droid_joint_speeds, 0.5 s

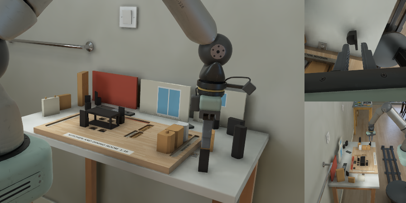R joints 10 40 -32 110 33 39 8, 438 -280 85, 0 0 -100, -94 -34 0, 21. Torso joints 529. Base. Camera -236 -490 360, 85 46 -25, 49 -87 5

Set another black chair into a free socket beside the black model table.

[0.04, 0.11, 0.05, 0.00, 0.11, -0.10, -0.09, 0.81, -0.001, 0.000, 0.000, 0.000]
